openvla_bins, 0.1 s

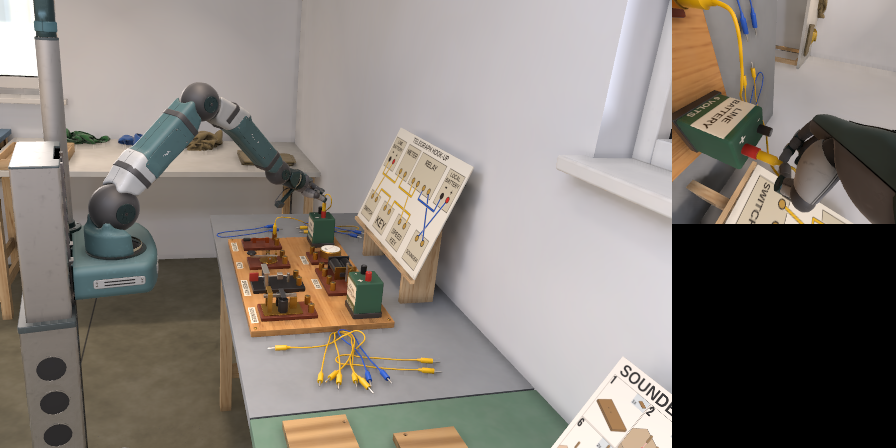R -28 -75 1961, 81 52 28, -10 -34 93, 0, tips 13 38 105, 19 52 107, 6 44 66. Base. Camera 755, 7 -94 -33

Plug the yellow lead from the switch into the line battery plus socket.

128 126 127 128 128 128 1 128 128 128 128 128 128 128 128 128 128 128 128
